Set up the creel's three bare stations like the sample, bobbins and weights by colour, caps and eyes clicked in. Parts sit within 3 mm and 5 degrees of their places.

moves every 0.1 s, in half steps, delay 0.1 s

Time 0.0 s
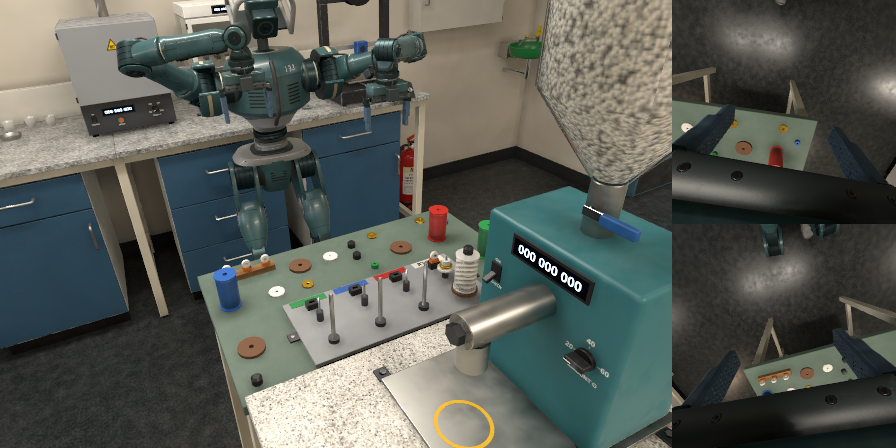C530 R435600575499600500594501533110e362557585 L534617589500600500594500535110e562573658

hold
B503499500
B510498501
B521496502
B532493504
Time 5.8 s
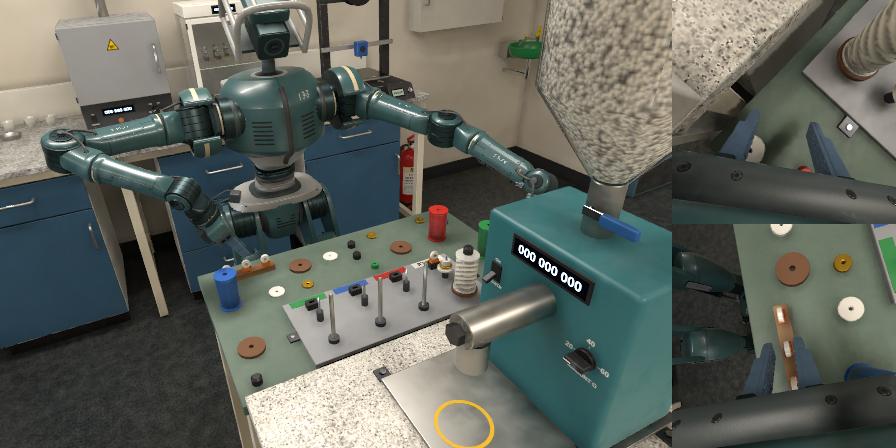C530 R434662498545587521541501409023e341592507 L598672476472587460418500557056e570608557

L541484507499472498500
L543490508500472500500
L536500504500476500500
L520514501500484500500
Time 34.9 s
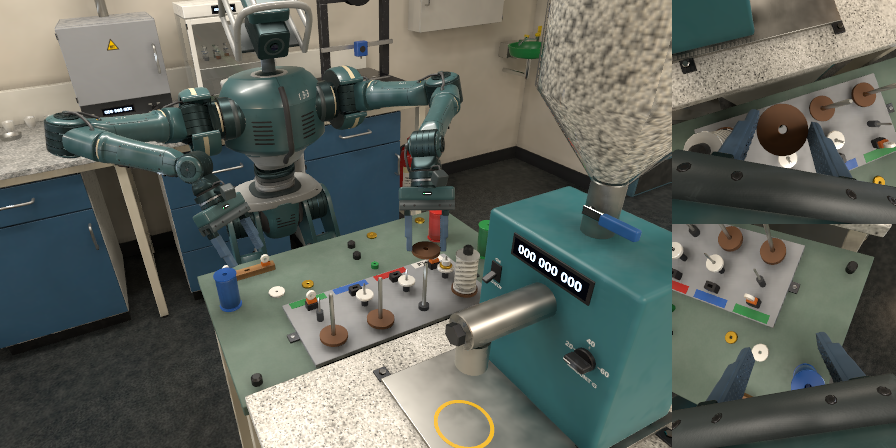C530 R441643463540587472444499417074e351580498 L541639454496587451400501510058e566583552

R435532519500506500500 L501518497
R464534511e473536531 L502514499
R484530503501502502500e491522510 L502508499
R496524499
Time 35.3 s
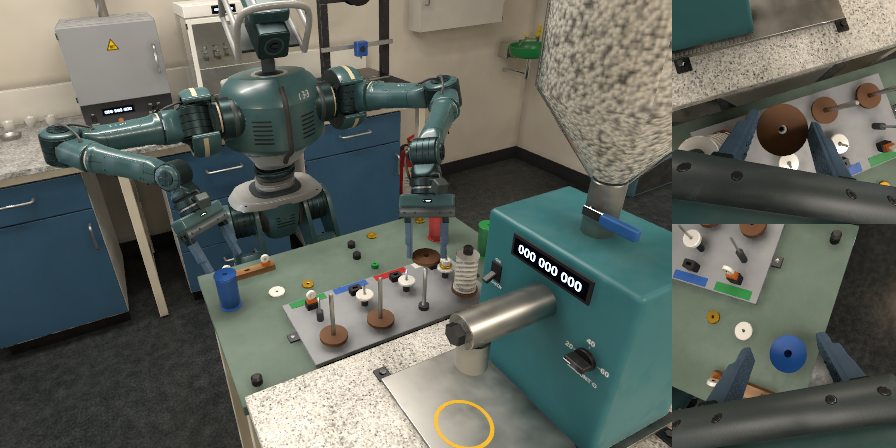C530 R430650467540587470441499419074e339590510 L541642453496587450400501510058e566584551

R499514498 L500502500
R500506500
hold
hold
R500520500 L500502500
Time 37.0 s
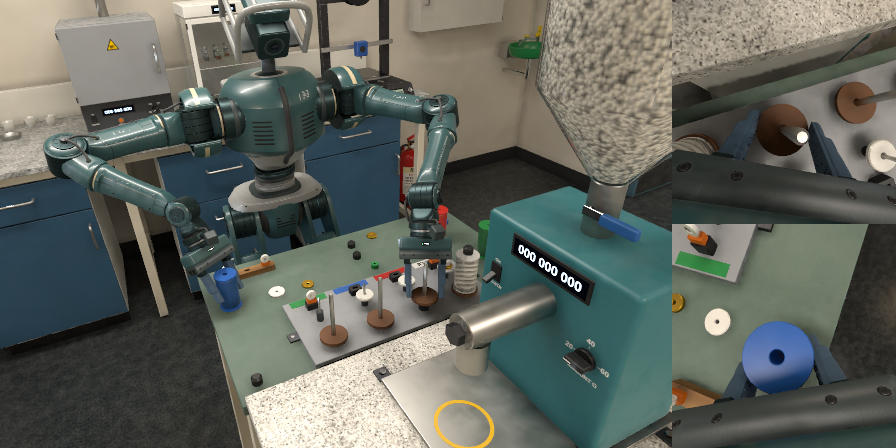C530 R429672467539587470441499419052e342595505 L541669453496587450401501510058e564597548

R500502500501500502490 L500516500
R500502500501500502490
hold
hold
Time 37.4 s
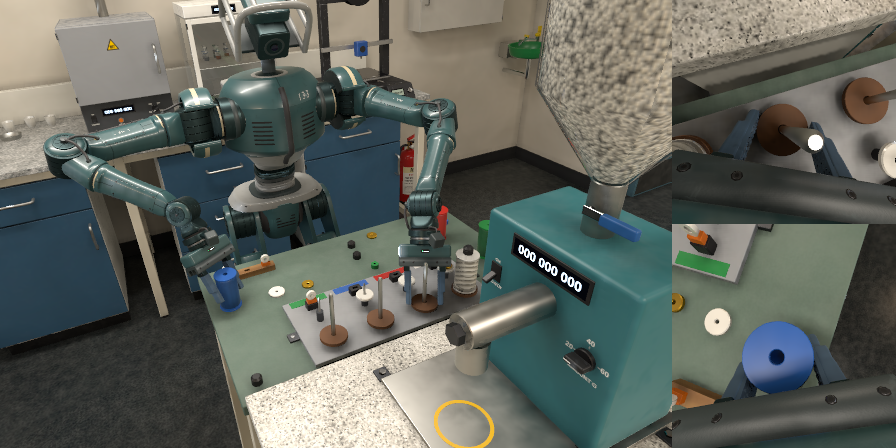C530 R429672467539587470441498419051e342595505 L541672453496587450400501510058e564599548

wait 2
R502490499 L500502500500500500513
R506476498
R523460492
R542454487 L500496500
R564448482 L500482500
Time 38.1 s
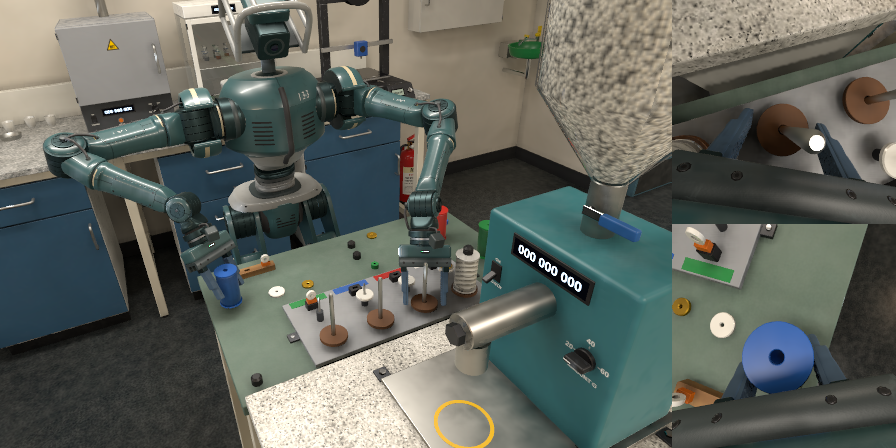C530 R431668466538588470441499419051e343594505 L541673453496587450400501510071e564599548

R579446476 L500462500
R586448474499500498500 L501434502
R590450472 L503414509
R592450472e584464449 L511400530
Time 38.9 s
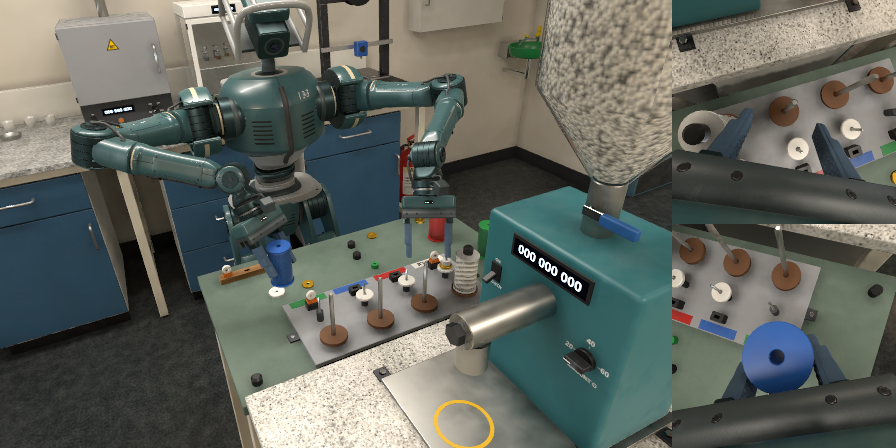C530 R466647456539587470441498419051e373582484 L544645464496586450400501510071e572584560

R596458470 L538472620e544488618
R596462470e595482485 L538486624
R597462470e597484491 L539498626503500501503
R597464470e598492495 L539508626
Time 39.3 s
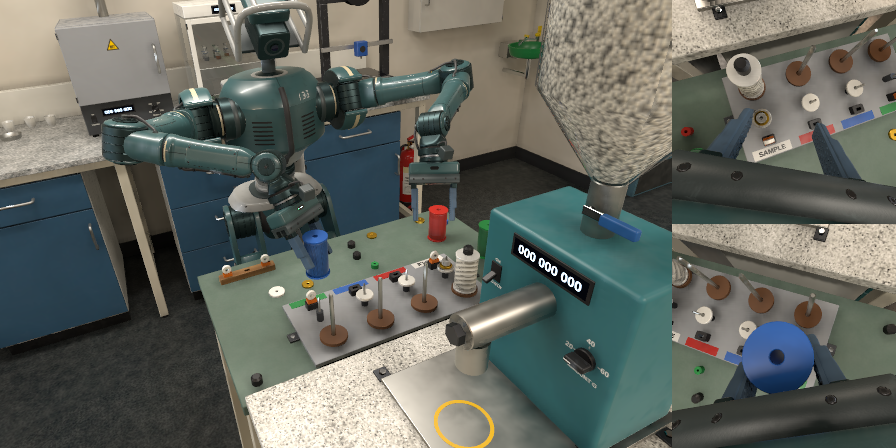C530 R486639450538587470441498419051e392579480 L551638488496586450400501510071e582582585

R596470472e598496501 L538516624
R588476473e591502506 L537526623500500500500
R577484477 L535534617
R557498482 L529538598
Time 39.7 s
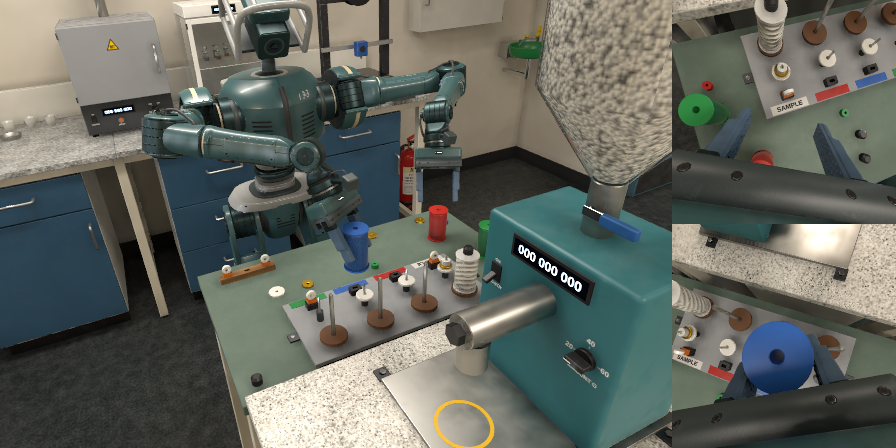C530 R506632444539587470441498419051e412578480 L559640514496586450400501510074e583589613

R540508486 L522540573
R520518491 L513540542
R507522495 L507534519
R499518498 L502526506
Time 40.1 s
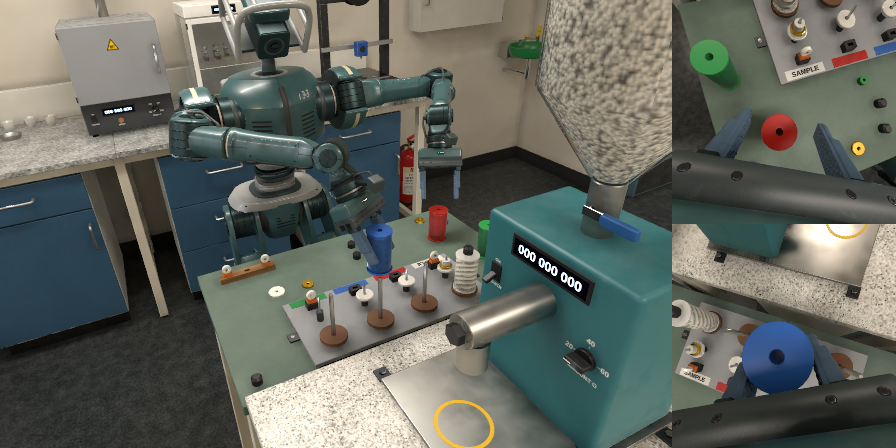C530 R515633441539587469441498419051e423580482 L563648530496586450400501510074e578597631

R497510499 L501516502
R500504500
hold
hold
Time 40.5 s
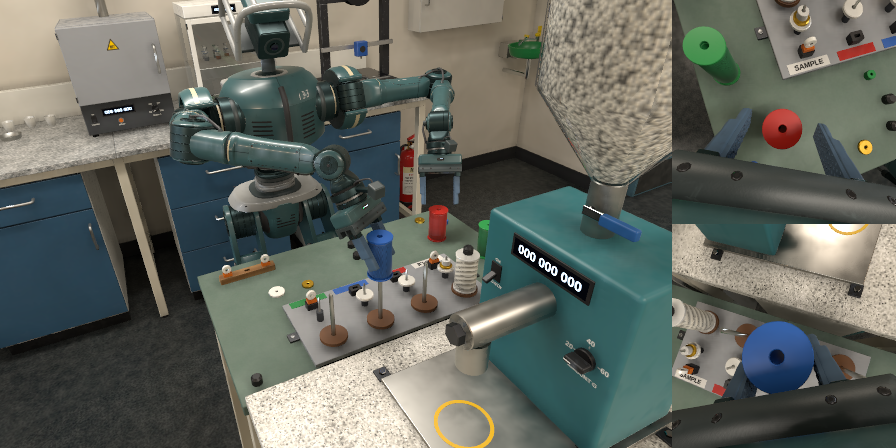C530 R515635441539587469441498419051e423582481 L564652531496587450400501510074e578597632

hold
hold
hold
L499500498
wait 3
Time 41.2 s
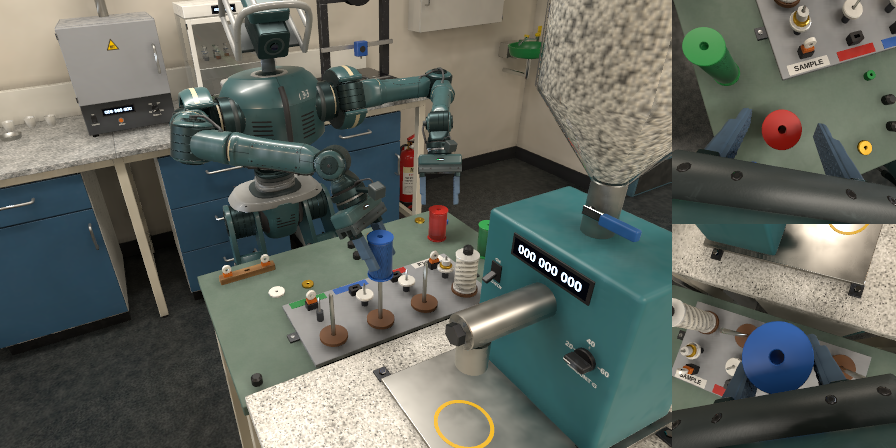C530 R515636441539587469441498419051e423582481 L564652530496587450400501510074e578597631

R498504501 L500512500
R498508501 L500528500
R498516501 L500548500
R500520500 L500560500
R500532500 L500560500
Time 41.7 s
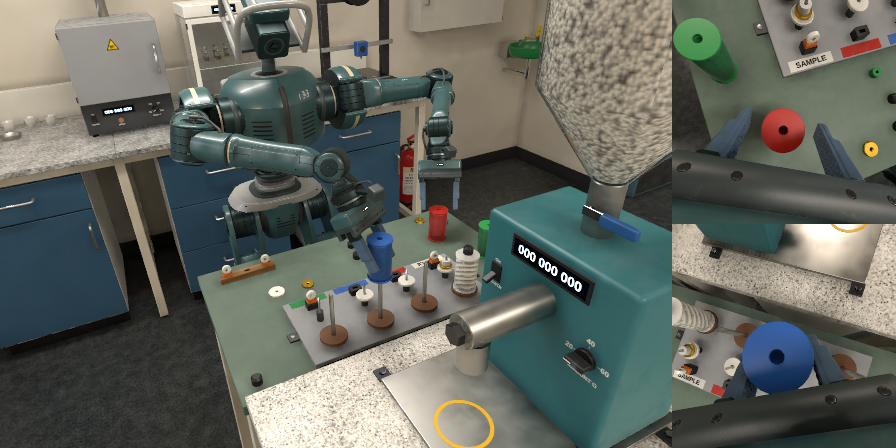C530 R515637441539587469441498419051e423583481 L564657530496587450400501510074e579597631

R500544500 L500552500
R498562501 L500538500
R498572501 L501528502
R500574500 L500518500
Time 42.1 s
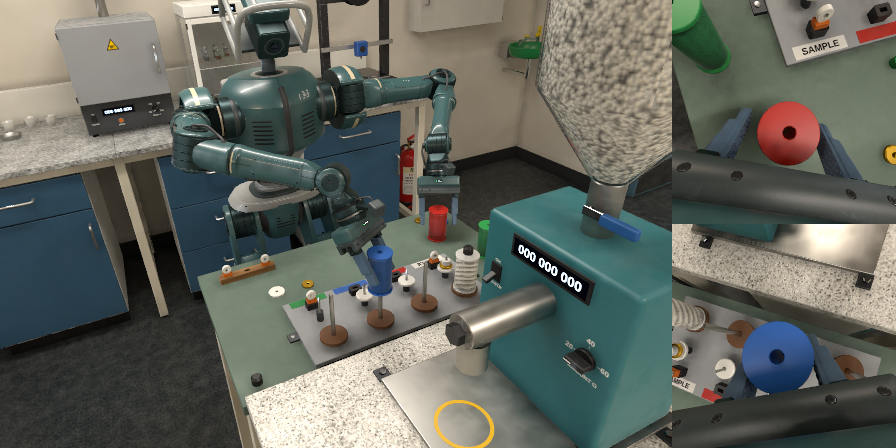C530 R515646441539587469441498419051e423587481 L564668530496587450400501510074e580597628

R500568500 L500510500500500500460
R501554502 L500504500500500500460
R501538502 L500502500500500500460
R500522500 L500500500500500500460
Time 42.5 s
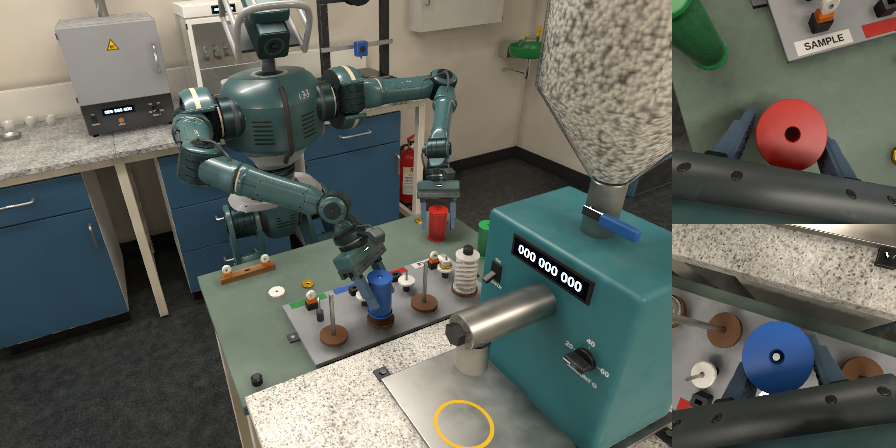C530 R515661441539587469441498419051e425594481 L564671530496587450400501510061e580597627

R499512498 L500500500500500500460
L500500500500500500490
L500500500500500500490
L500500500500500500490
hold
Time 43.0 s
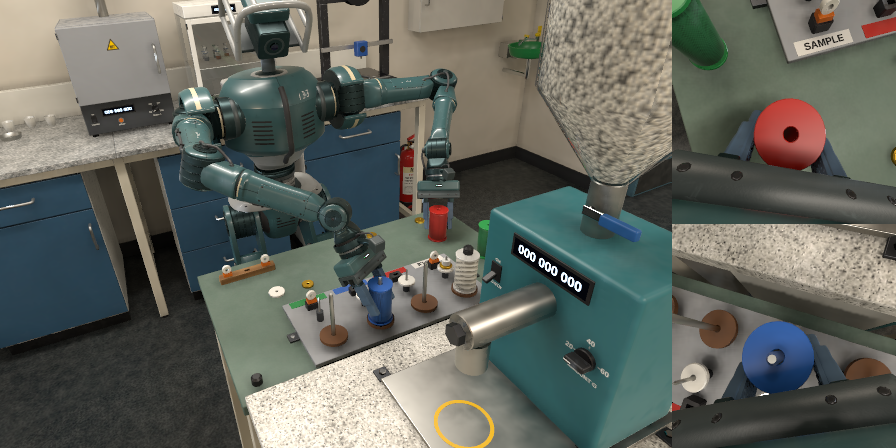C530 R515664441539587469441498419051e425596481 L564671530496587450400501510050e580597626

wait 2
R498502501501500502513 L499488498
L498474494
L492458477
R500496500 L487450458
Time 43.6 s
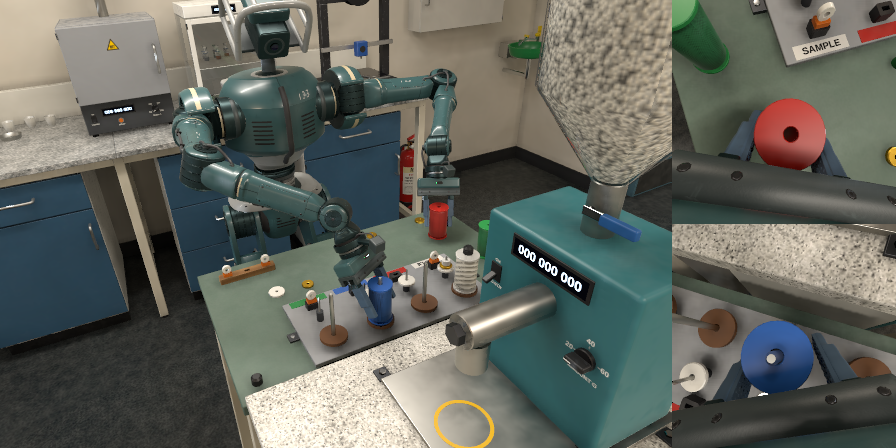C530 R515664441538587469441497419064e425596481 L563668529496587450400500510050e580597627

R502482499 L481444435
R502464499 L476444421
R500436500 L473444412
R498418501 L472446408
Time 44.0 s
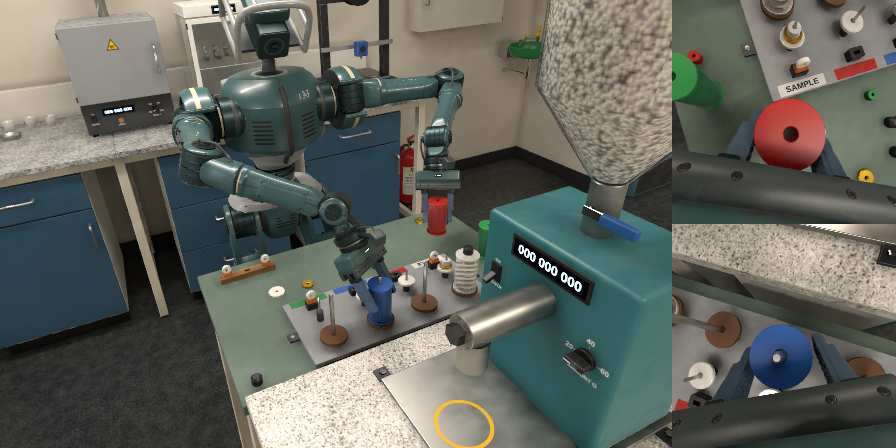C530 R515659441538587469441497419064e425594481 L559657515496587450400500510050e583594615

R491418510e478450499 L471446406
R478436523e465454498 L471448406
R454464544e440458494 L471452406
R434492566e423462493 L470452403
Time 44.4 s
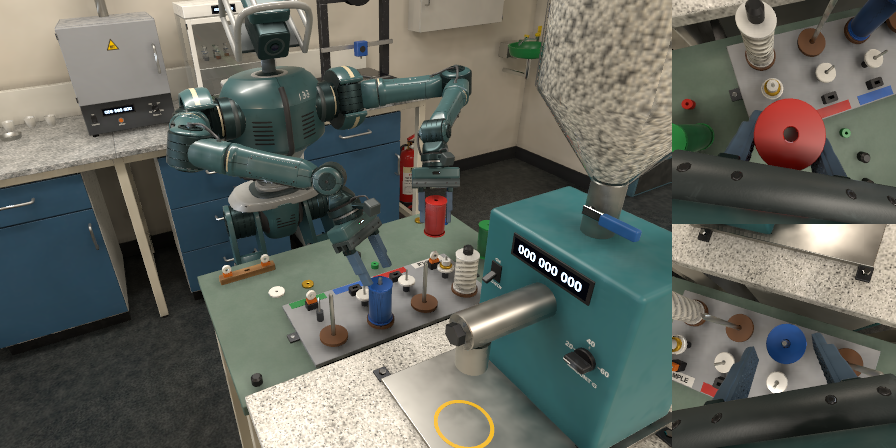C530 R512644444538587469441497419064e421585480 L554646496495587450400500510050e584588595

R418520580e415476494 L470456403
R414536586e414490497 L471458402
R414550586e421504498 L471460402
R416558585500500500482e434516500 L470464403
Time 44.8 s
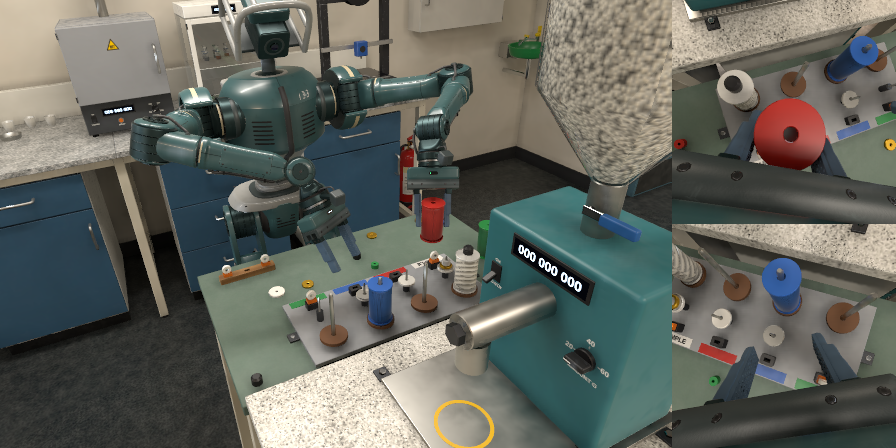C530 R495648460538587469441497420064e404580479 L548637475495587450400500510050e579582574

R419566582e439522501 L472472410
R426570577e451532500 L476480421
R438568565e460540500 L482494438
R455560548e477540500 L488504455
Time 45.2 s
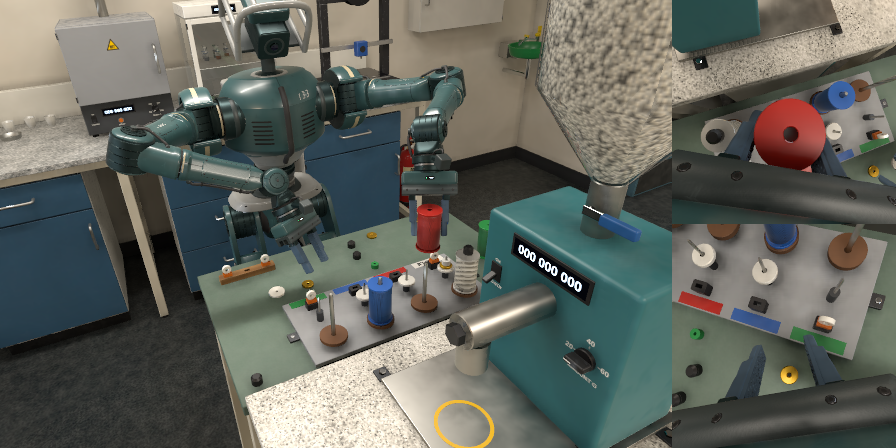C530 R478663477539587468441497420046e390586479 L542632456496587450400500510050e568580555

R474552528e491532499 L496516476
R489540512 L499520492
R498528505 L501518502
R500516500502500499500 L501510502
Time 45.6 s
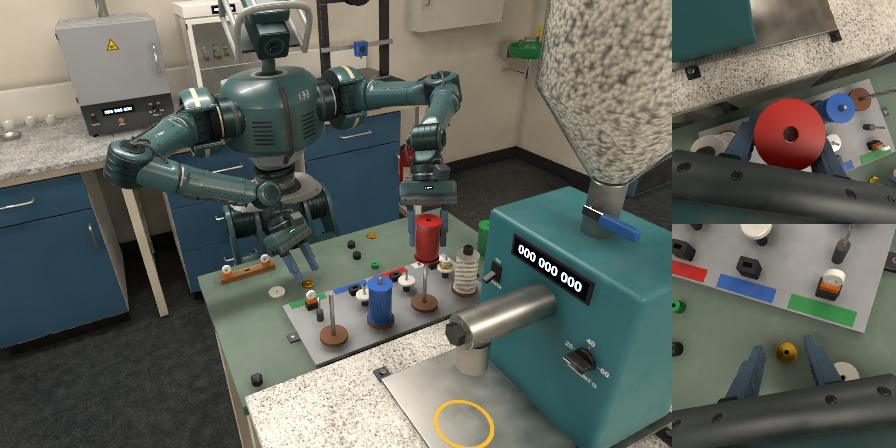C530 R474672481538587468441497419046e388591479 L541635453496587450400501510050e566582552

hold
L500502500
R500500500
hold
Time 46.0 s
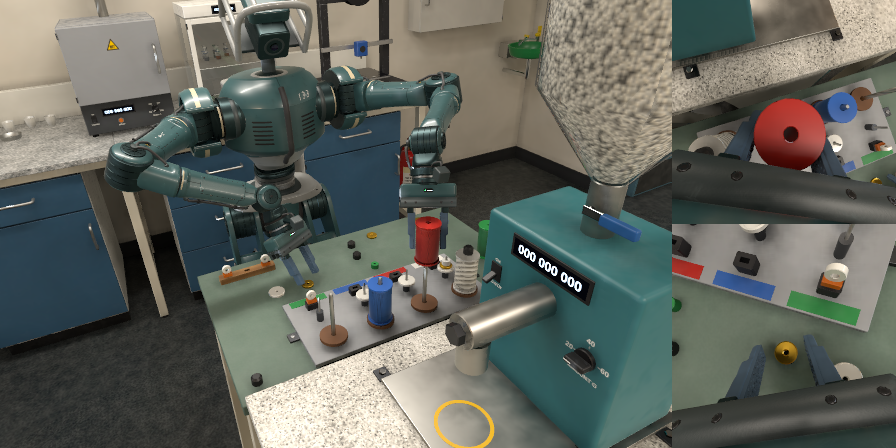C530 R474673481539587469441498419046e388593479 L541636453496586450400501510050e566583552

R500502500
R500512500 L500502500
R503522501 L500506500
R503524501 L500514500
R502516499500500500460 L500522500
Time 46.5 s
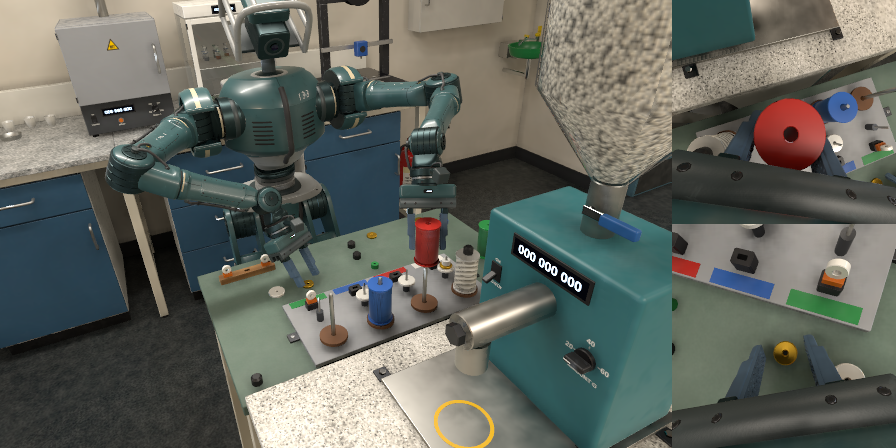C530 R474676481539587469441498419046e389595478 L541637453496586450400501510050e566583552

R500508500500500500460 L501532502
R500504500500500500460 L500542500
L500560500e498518494
L500574500
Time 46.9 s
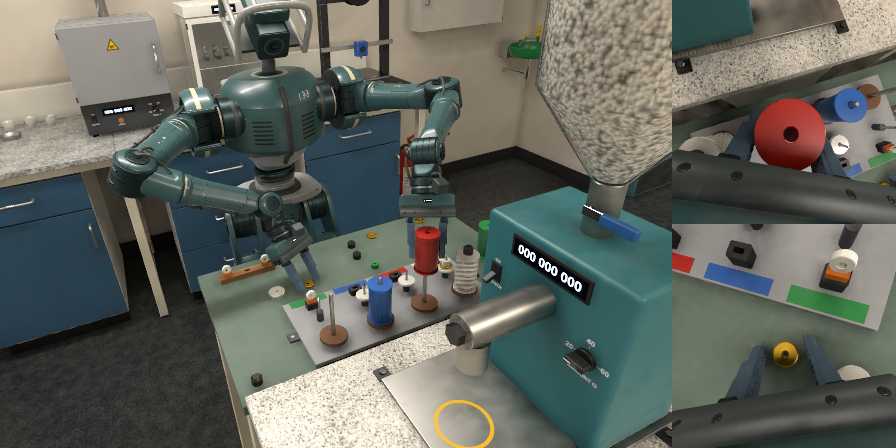C530 R474678481539587469441498419046e389596478 L541643453496586450400501510050e566586551

R500498500500500500460 L500574500
R500500500500500500466 L501568502
L500552500
L500536500
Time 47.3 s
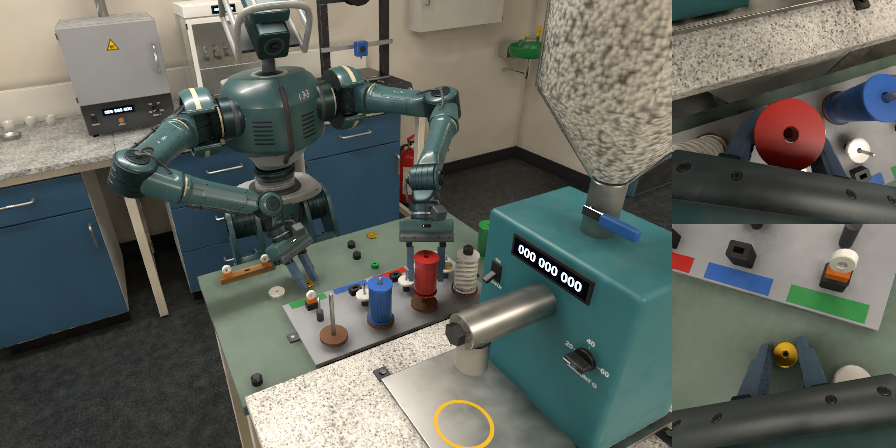C530 R474678481538587469441498419029e389596478 L541658453496586450400501510050e565592550

L500522500
L501514502
hold
hold
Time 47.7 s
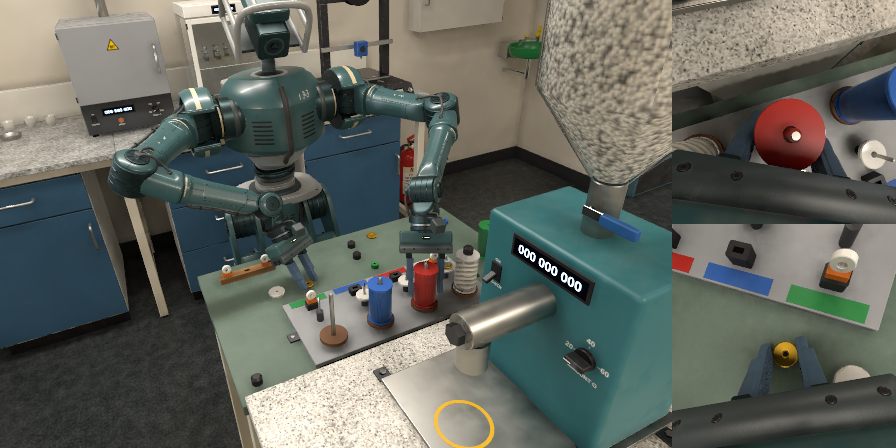C530 R474678481539587469441498419029e389596478 L541664453496586450400501510050e565595549

R500488500 L500502500502500499514
R504474499
R515460488e508466499 L500502500500500500500
R527454480 L500498500
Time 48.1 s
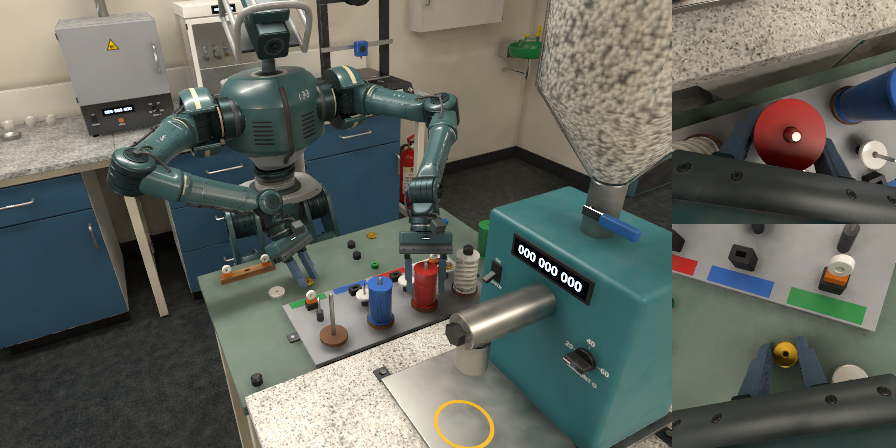C530 R475676481539587469441498419029e389595478 L541664453496587450400501510062e565595549

R546448467 L500482500
R559448458 L500462500
R569450450 L501436504
R572452447498500501500 L502418512500502500500
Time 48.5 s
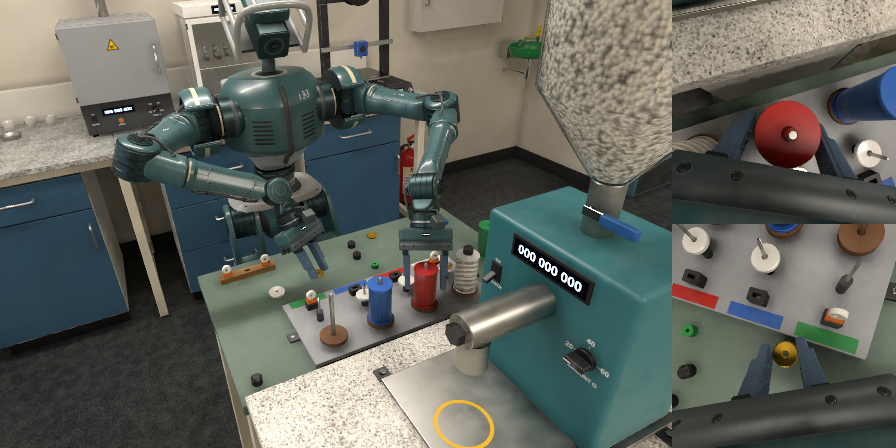C530 R483665475538587469441498420029e395587478 L541661453496587450400501510064e565593549

R574458446e560478502 L505410537500506500500
R573464449e561482504 L510420564500510500500
R564474454 L515444595500514500500
R554482462 L517468613500518500500
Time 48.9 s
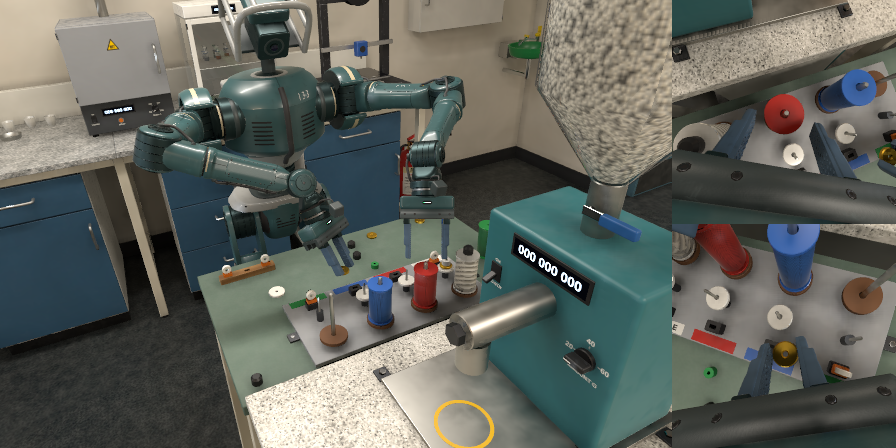C530 R498656464538587469441497420029e407583478 L542644460494586450401501513064e571585557

R539496471 L518492623503518501500e553498613
R527504480 L519506625503518501482e543504614
R513512489 L517518626502520499500
R503518497 L516526624500520500500
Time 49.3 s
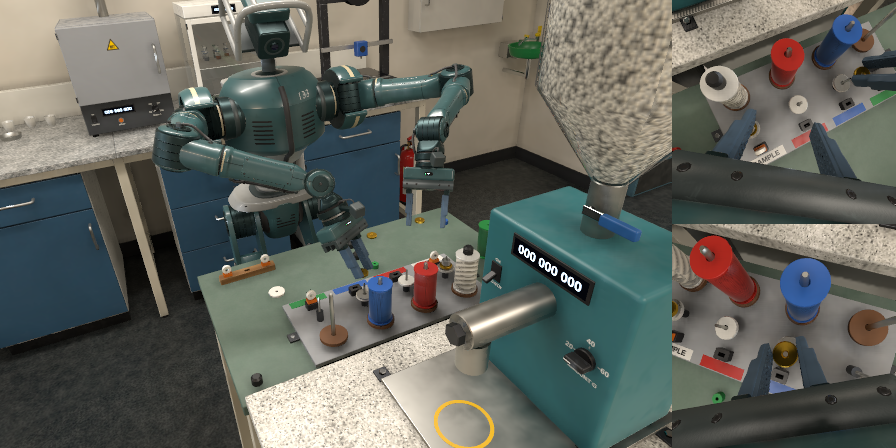C530 R507655458538587469441497420029e415584479 L546640484488586451403501525061e581584580

R500516500 L516532622501518502500
R500510500 L518538621503518501500
R500504500 L518544621502518499500
L518546621502518499500
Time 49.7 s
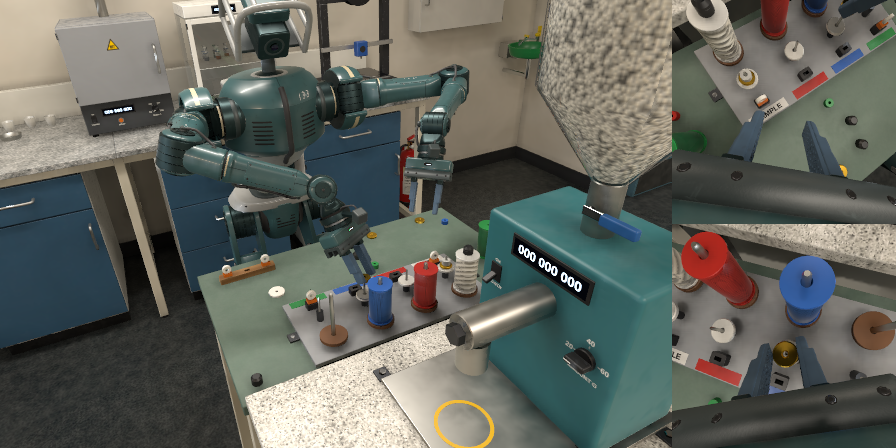C530 R508658457538587469441497420029e416586479 L549646509482586453407501538046e584590605

L516548617503518501500
L516552615503518501500
L516556611500516500500
L514558605500516500500e445522602
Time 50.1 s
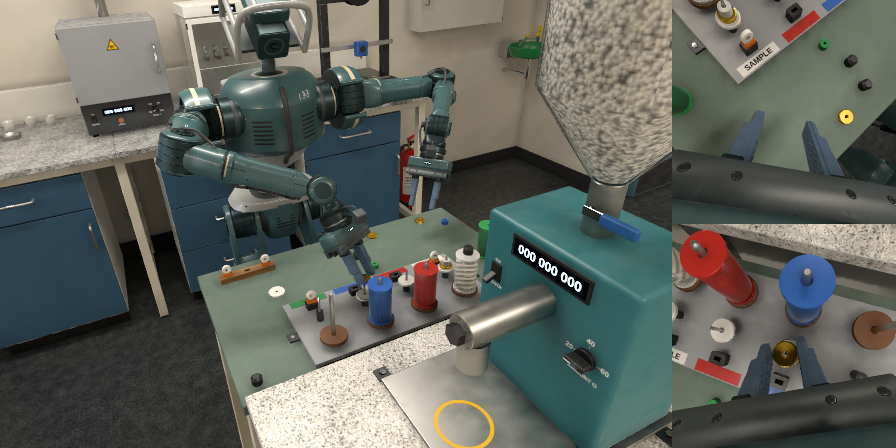C530 R508658457538587469441497420029e416586479 L552656534476587456413500549046e579597631

L512556587500514500500
L508550565502510499500
L506544540502506499500
L504536518
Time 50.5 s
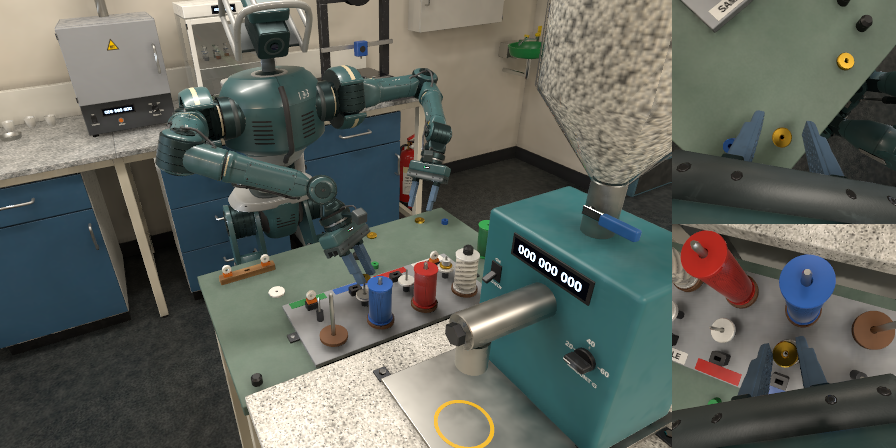C530 R508658457538587469441497420029e416586479 L554668554472587459418500558046e568600649

L502526506
L500516500
hold
hold
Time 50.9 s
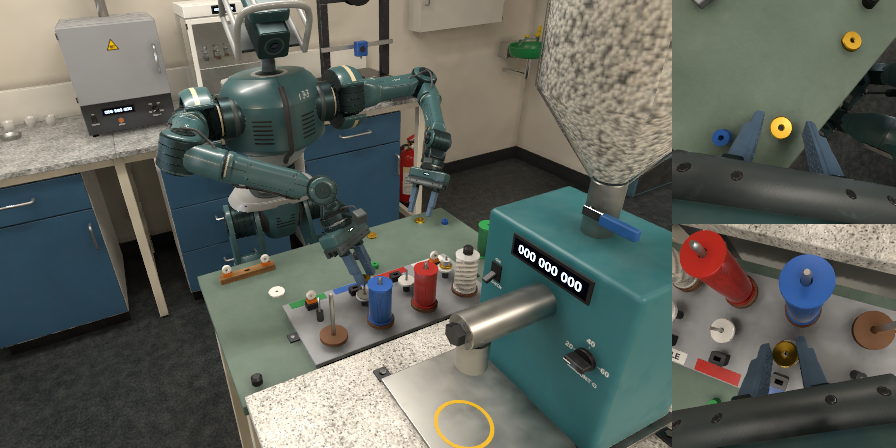C530 R508658457538587469441497420029e416586479 L554673555471587459419500558046e568599648

hold
R500504500 L502512499
R498508501 L502524499
R498514501 L502524499
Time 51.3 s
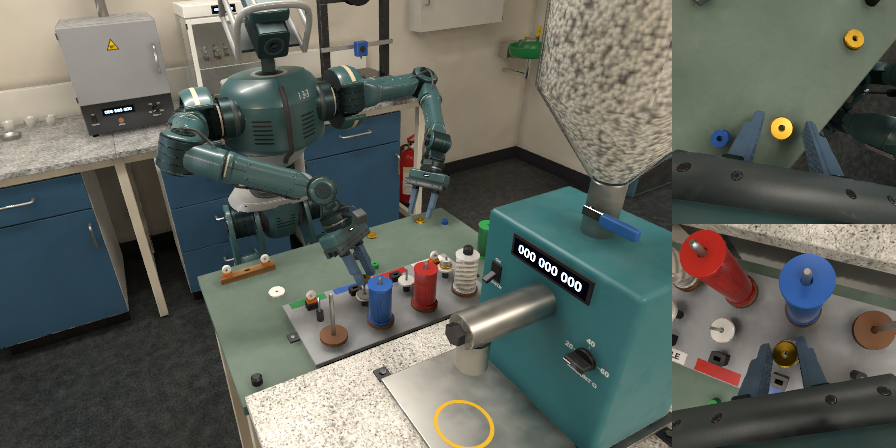C530 R508658457538587469441497420029e416586479 L554675555471587459419501558046e569599648

R501518502 L500516500500500500460
R500524500 L500508500500500500460
R500528500 L500502500500500500460
R500528500 L500500500500500500463
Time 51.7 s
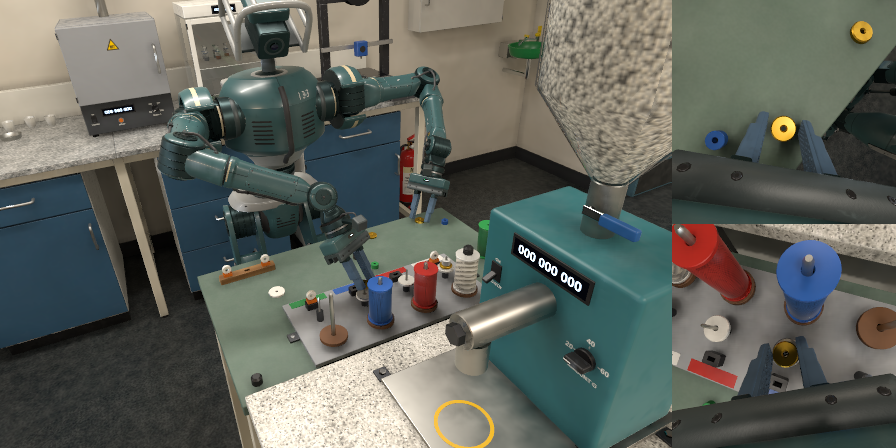C530 R508662457538587469441497420029e416589479 L555678555471587459419501558032e570599646

R500524500
R500518500
R500510500
hold
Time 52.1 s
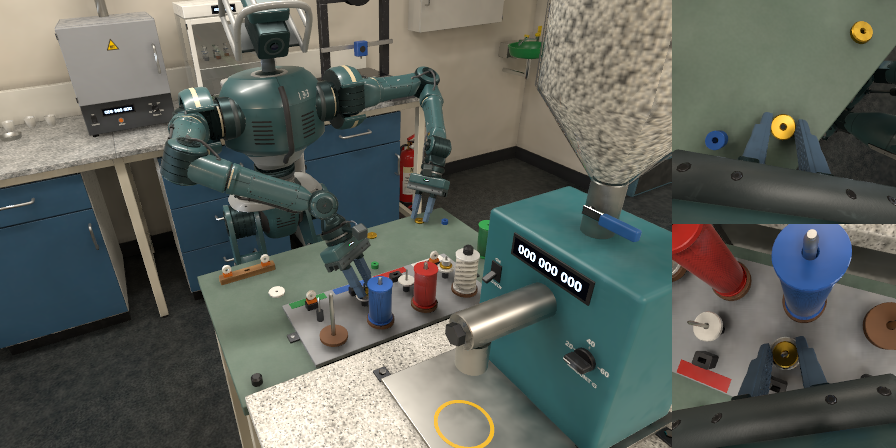C530 R508667457538587469441497420029e417592479 L555678555471587459419501558028e570599646

hold
hold
R500502500500500500513 L499486496
L496470489500498500500
L492460465500494500500
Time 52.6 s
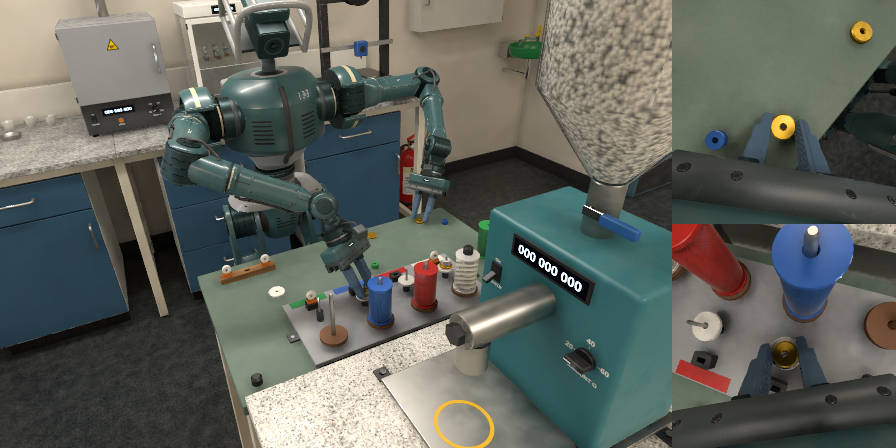C530 R508667457538587469441497420035e417592479 L554676555471587459419501558028e570599646

R498498501 L486456441500490500500
R498486501 L479456416500486500500
R496470499 L473456401500482500500
R480456505 L472460391500480500500
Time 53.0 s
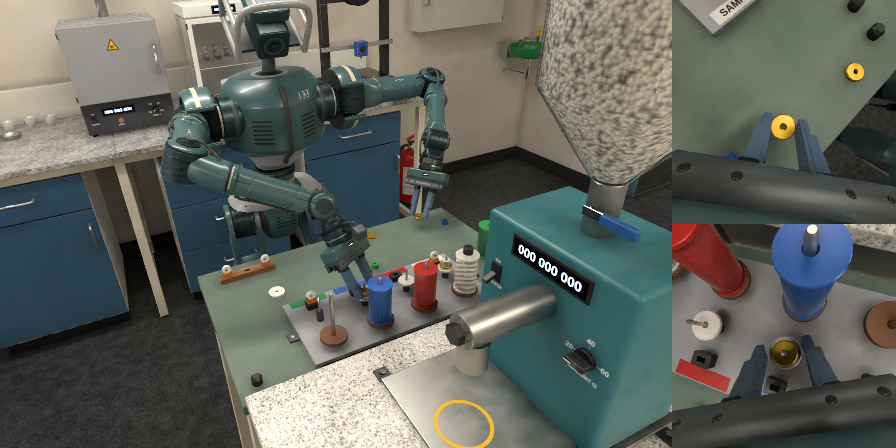C530 R508667457538587469441497420042e417591479 L552668544474587458415500553028e575598638

R458452513 L471464389500480500500
R428462524e427462498 L471466389498480501500e530472375
R405476532e409468501 L471466387498478501500
R394494538e398482505 L471470389500478500500
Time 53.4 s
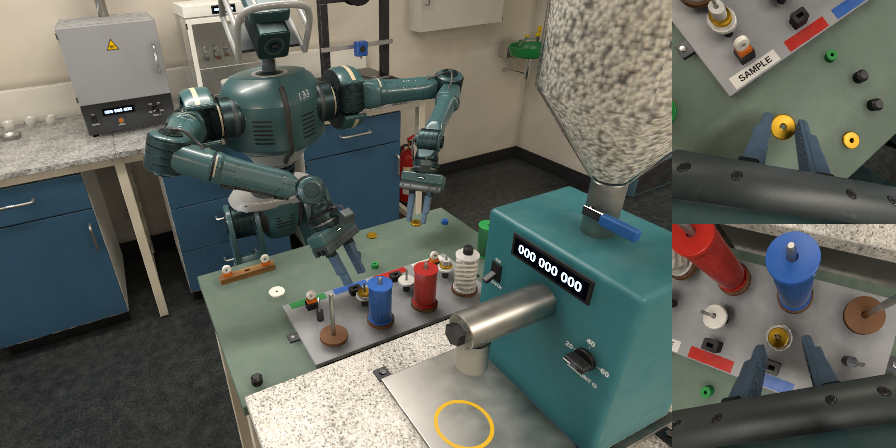C530 R499658460538587468441497420042e408585478 L546660521480587455409500541028e584594613

R391508539e395494510 L469474388500480500500
R391520539e397506515 L471478387498480501500
R392528536503500501514e397514522 L471480387498480501500
R398536536e405518525 L471484389500480500500
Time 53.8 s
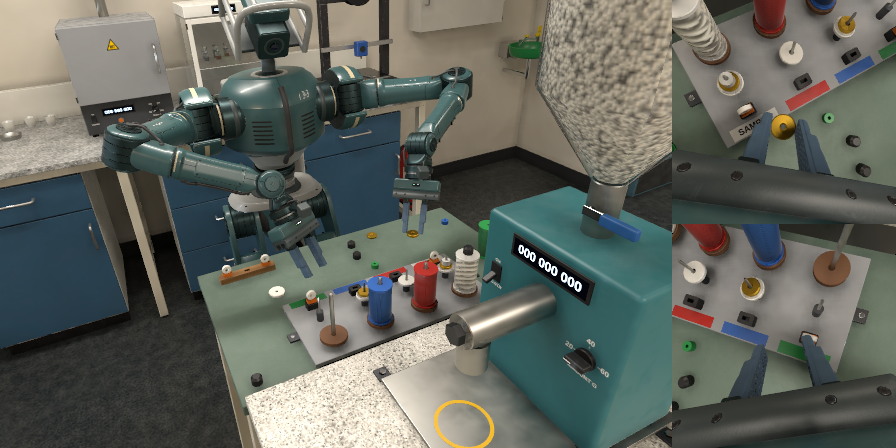C530 R477658468539587469441497420042e386583480 L540655497487587452404500527028e583588587

R410540532 L473490393500480500500
R433542526 L477500411498482501500
R455542516 L483512434498488501500
R476536509 L493520462500494500500
